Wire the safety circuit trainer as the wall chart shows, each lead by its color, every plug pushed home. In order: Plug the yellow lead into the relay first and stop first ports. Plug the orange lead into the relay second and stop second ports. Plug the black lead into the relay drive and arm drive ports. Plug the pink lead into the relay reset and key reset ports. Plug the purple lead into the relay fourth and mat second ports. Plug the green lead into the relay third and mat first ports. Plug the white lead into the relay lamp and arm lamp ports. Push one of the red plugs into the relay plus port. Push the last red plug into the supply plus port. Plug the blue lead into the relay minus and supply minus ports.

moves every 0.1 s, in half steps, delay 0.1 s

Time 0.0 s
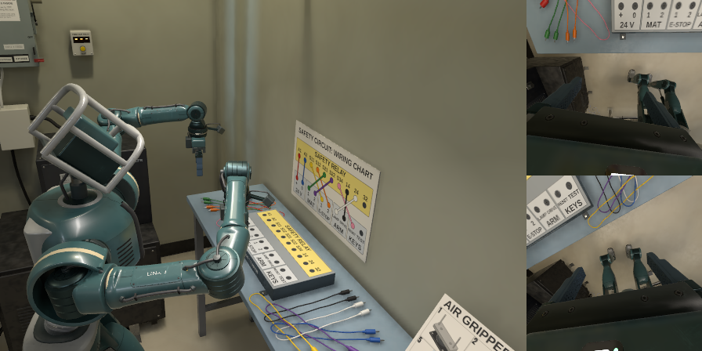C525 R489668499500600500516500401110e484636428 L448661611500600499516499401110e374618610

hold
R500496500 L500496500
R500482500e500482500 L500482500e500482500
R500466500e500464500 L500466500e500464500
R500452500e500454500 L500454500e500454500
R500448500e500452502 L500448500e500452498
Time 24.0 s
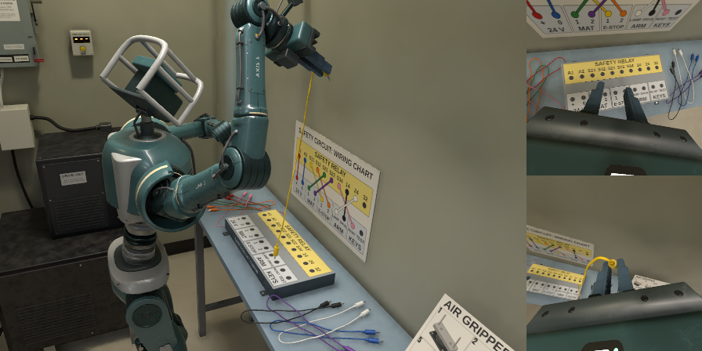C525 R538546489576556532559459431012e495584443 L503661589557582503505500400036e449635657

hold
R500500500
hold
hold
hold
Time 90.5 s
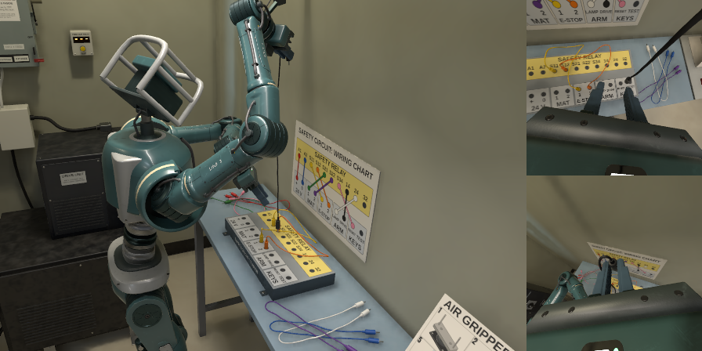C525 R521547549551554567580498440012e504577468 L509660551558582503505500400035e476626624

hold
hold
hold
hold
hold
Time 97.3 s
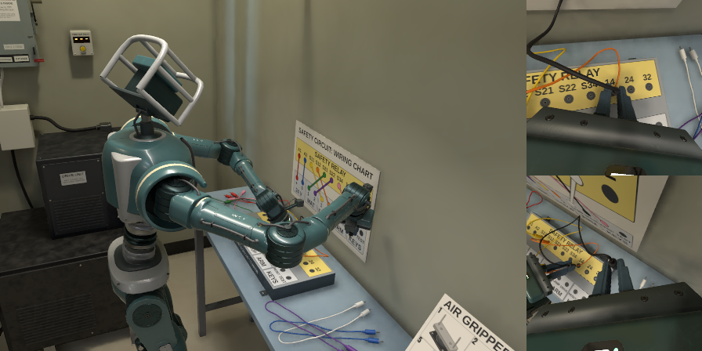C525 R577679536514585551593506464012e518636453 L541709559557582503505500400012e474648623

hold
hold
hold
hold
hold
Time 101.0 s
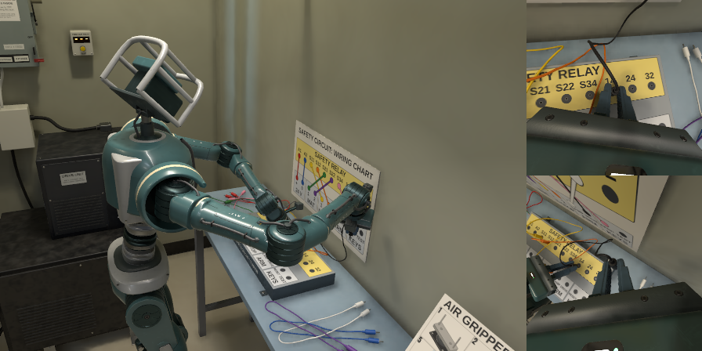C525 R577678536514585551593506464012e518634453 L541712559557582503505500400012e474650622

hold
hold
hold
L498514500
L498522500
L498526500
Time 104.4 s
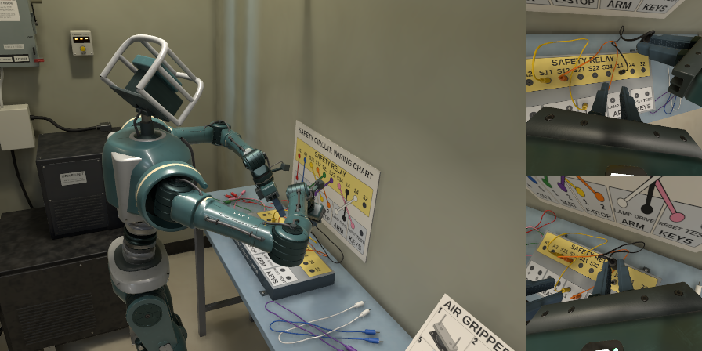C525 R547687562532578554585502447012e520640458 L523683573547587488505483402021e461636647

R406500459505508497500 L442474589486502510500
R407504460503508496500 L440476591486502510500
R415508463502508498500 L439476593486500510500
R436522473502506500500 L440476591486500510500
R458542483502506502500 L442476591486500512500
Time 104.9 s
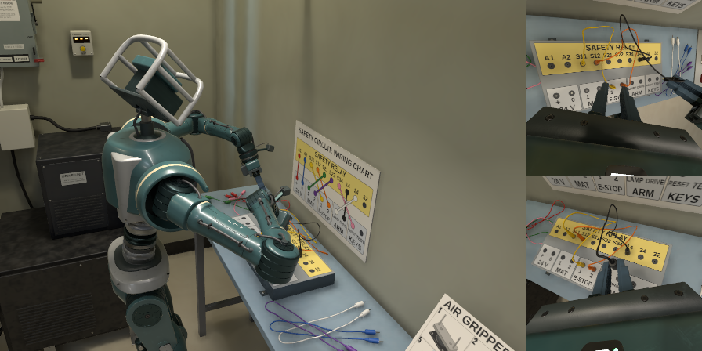C525 R522687551539574555581501441012e513643447 L507676597539589476506471404021e434633666

R481562493502508498500e491534503 L442476591486502512500
R494572499505510493500 L441476593486502512500
R500570500506510491500 L440476591488500510500
R504564501503508494500 L440476591488500510500
R511548504502504498500 L440476591486500510500
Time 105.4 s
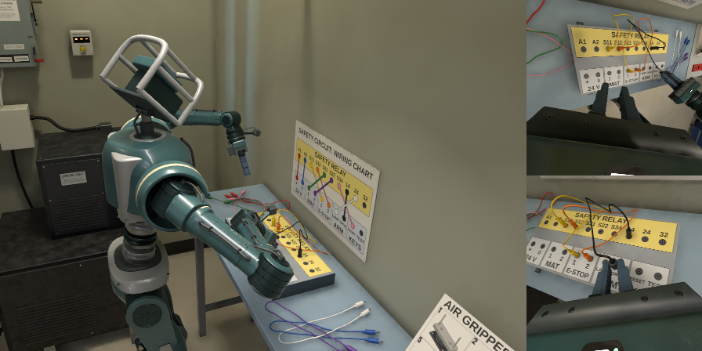C525 R517703549546571554576500435012e510654447 L491669622530588464509460409021e405631672

R515532507502502498500 L441476593486500510500
R513516506 L444476588486502510500
R510506504 L448478580488502510500
L459482562492500509500
R504500501 L473490540495500505500
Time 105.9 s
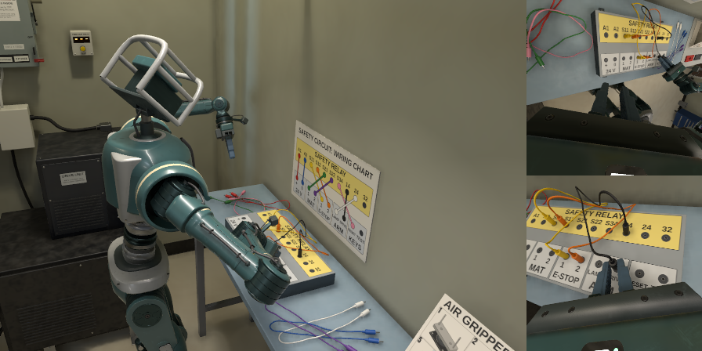C525 R520710550548569554574500433012e509658449 L475662645523585453512450414021e389628670

L489496518
L497500506500500502500
hold
hold
R498506500
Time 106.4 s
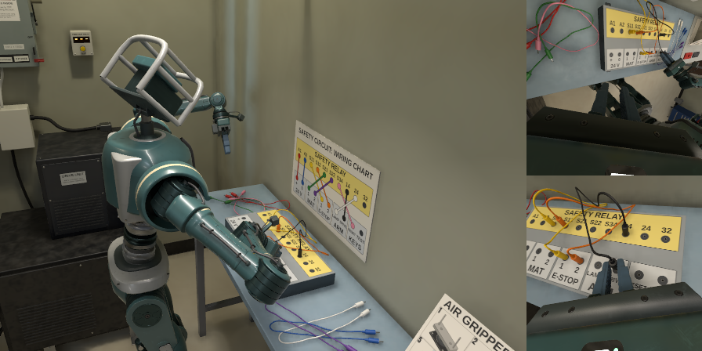C525 R520710551548569554574500433012e509658449 L472660651520585451513448416021e387628670

R498510500
R498514500
R500514500
R500514500
R500516500e503500507
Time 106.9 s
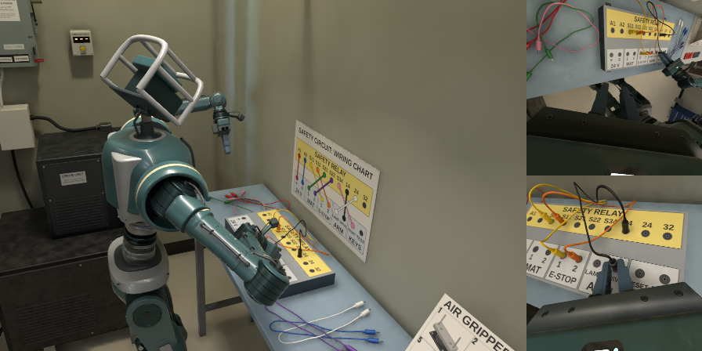C525 R520713551548569554574500433012e508659449 L472660651520585451513448416021e387628670

R498518500e501504506
R498522498e497508506
R498522498
R498526498
hold
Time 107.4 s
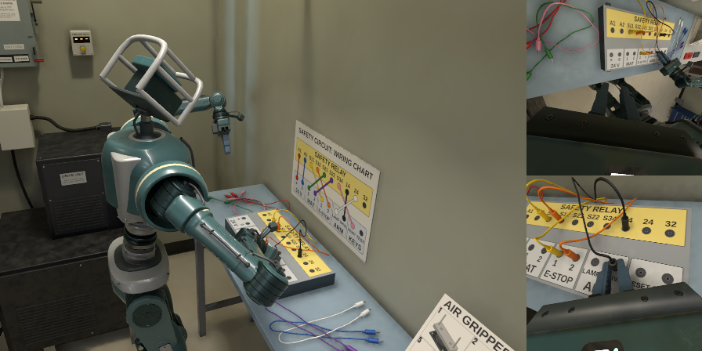C525 R520716551549568555574500433012e508660449 L472660651520585451513448416021e387628670

R498518498
hold
hold
R498510498497502506514
R498502498495502505509
R502492502
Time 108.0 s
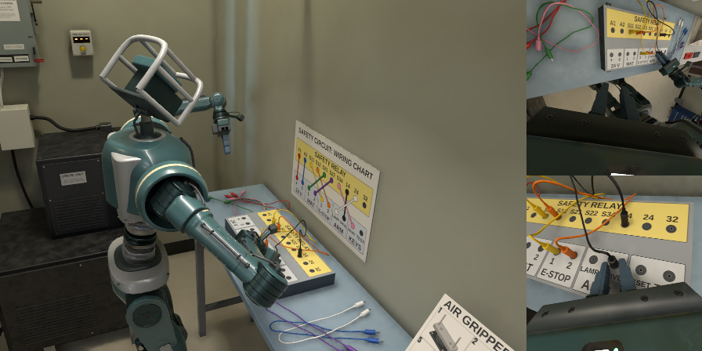C525 R520718550549569553574500433021e508661449 L472661651520585451513448416021e387628670

R500492500500500500500 L500498500
hold
R500500500
hold
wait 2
L500504502502502500500
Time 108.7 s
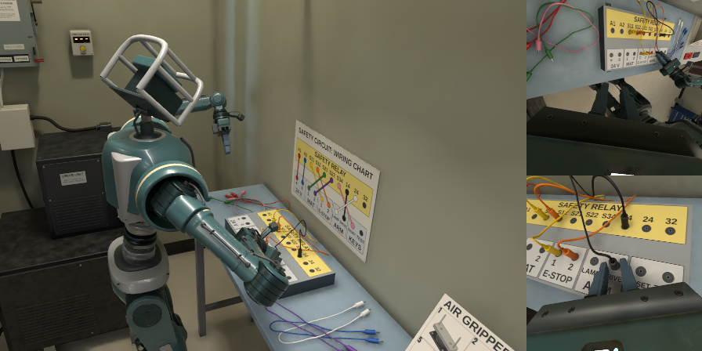C525 R520716550549569553574500433021e508660450 L472660651520585451513448416021e387628670

L503516509506504499500
L503530517512506500500
L504546523520512499500
L505558531526518500500
L505570539532522501500e515502505
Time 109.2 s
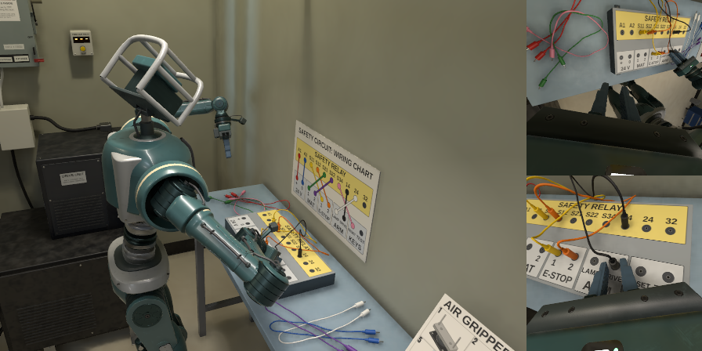C525 R520716550549569553574500433021e508660450 L473668655517590460506458409021e388629670

L504580547538528501500e517504505
L501584553544536502500e520506503
L500586559548544506500
L499584563549550508500
L499584565553556511500
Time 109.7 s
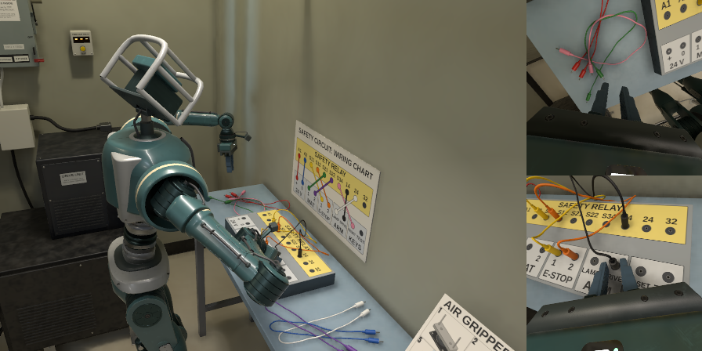C525 R520716550549569553574500433021e508660450 L474690669507599492475494403021e393631671

L499576565553562513500
L502568561552568517500
L507560556550572519500
L512552547547572520500e524514500
L516544537547572524500e524512500
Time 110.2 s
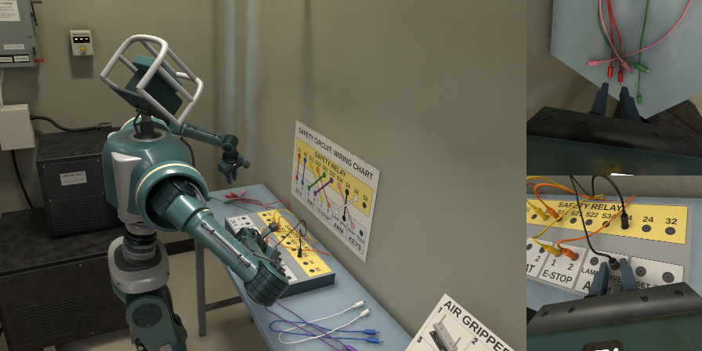C525 R520716550549569553574500433021e508660450 L475709685503593536423525441021e400636671

L522534528545572524500
L523530518540568525500
L523528508537564523500
L524524502533556522500
L521518496527548519500
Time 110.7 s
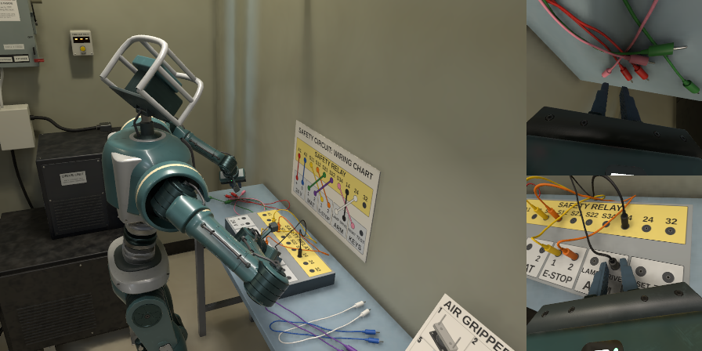C525 R520716550549569553574500433021e508660450 L480718690517576563401515508021e406640671

L519514495522540516500
L515510494516530511500
L511508494511520508500
L505504495506512503500
hold
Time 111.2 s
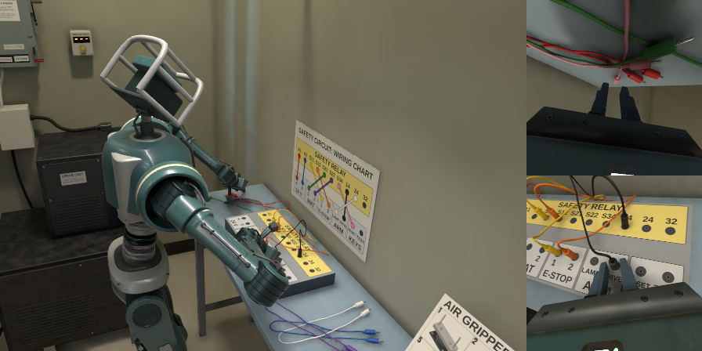C525 R520716550549569553574500433021e508660450 L485721689528567568407500537021e409642670

L500500502500500500500
hold
hold
L501504508
L503508521
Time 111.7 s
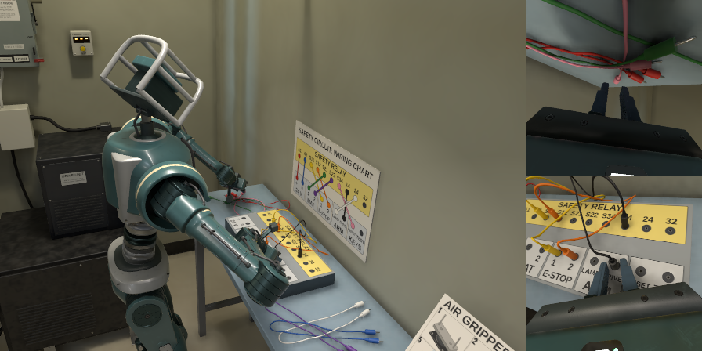C525 R520716550549569553574500433021e508660450 L485721689529567568408500538021e409643670

L506514534502498500500
L509516540
L508518536
L505520527
L505522519
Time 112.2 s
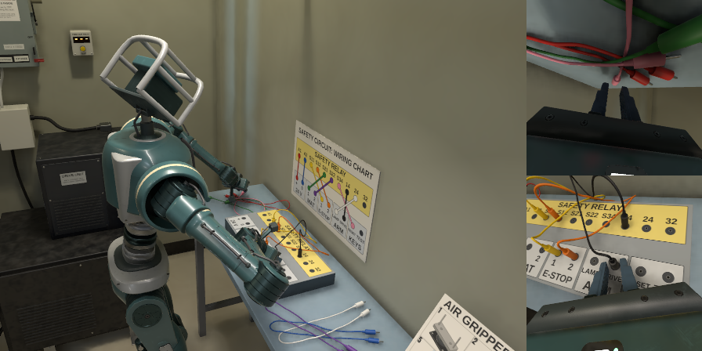C525 R520716550549569553574500433021e508660450 L487725698528567569407500537021e411644670

L504520513
L503516507
L503512505
L501508504
hold
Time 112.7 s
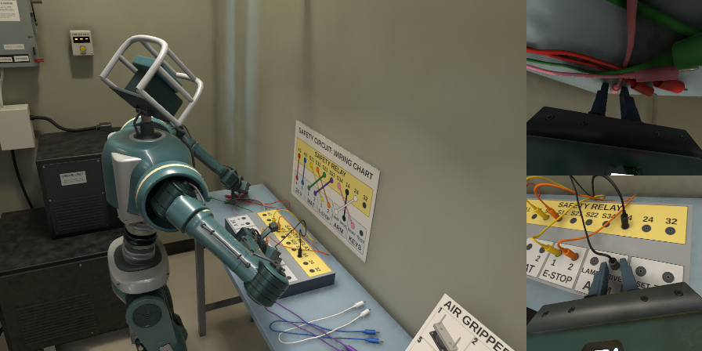C525 R520716550549569553574500433021e508660450 L488730701528567569407500537021e413646669

hold
L500502500500498500479
hold
L498502502
hold
hold
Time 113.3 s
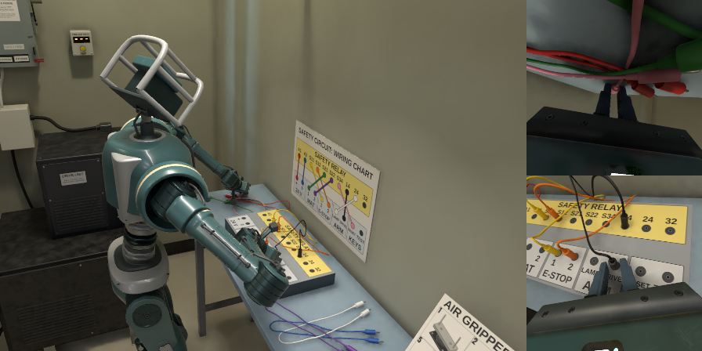C525 R520717550549569553574500433021e508660450 L488730701528566569407500537012e413647669

hold
R498496498 L498494502
R495490493 L498486500
R490482488 L502470498498498498500
R486474485 L503454496495496493500
R484462485498500502500 L501436496492494488500
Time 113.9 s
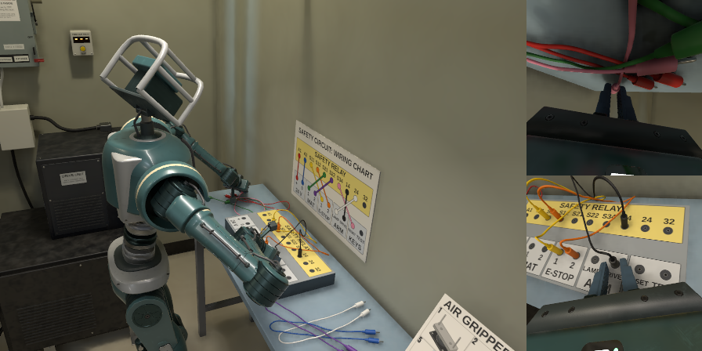C525 R519714549549569553574500432021e508659448 L487727701527567569407501536012e412645670

R486452485497500504500 L501422494491492484500
R490440488494498511500 L504408490489488480500
R493432491489496518500e522442500 L502400488486486475500
R493428495483498526500 L502398488484484473500
R490426496479500527514 L502398488484484473500
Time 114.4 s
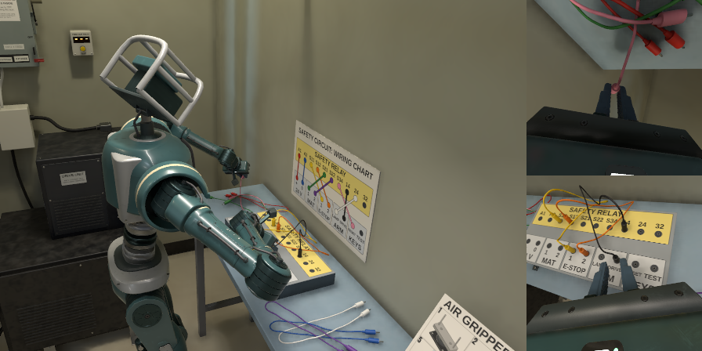C525 R516700545542576550575503433021e510650445 L488704698532568565406519527012e401637671

R487428504479502519500 L504394487483484471500
R485430514482506509500 L502394486483484471500
R484434524490508500500 L502396486480482472500
R482438531495508495500 L504396487480482472500
R482440535499508494500 L504396487480484472500
